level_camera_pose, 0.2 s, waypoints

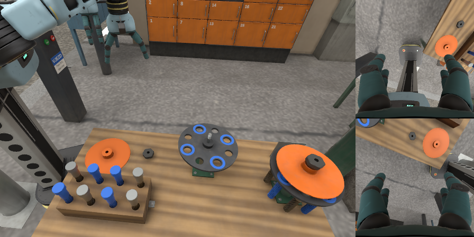R -172 290 615, 0 100 0, -96 0 -29, 112, tips 19 -66 131, 19 66 131, -19 66 131, -19 -66 131. L -324 279 768, 0 100 0, 32 0 -95, 112, tips 19 66 131, 19 -66 131, -19 -66 131, -19 66 131. Base. Camera 1441, 1 69 72, 100 -2 0
R457572404500600500404500471112t500500500i500500500m500500500r500500500 L419570442500600500532500405112t500500500i500500500m500500500r500500500 B500500500

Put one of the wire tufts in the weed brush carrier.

R458573403500600500404500471112 L420570441500600500532500405112 B511521474
